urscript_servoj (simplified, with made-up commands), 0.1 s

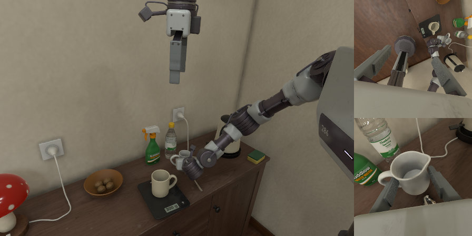R joints 34 32 -80 60 7 -88 -52, 504 -459 57, 22 -86 -46, -97 -25 0, 72. L joints 150 -16 -146 73 -16 74 -159, 511 -66 620, 0 0 -100, 0 -100 0, 104. Torso joints 921. Camera 443 465 754, 11 -89 -44, -99 -14 5
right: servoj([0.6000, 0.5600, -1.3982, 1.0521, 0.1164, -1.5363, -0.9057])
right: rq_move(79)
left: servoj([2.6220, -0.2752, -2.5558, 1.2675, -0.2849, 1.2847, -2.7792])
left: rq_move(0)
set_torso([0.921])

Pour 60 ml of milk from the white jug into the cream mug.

right: servoj([0.6007, 0.5650, -1.3949, 1.0630, 0.1145, -1.5436, -0.9088])
right: rq_move(117)
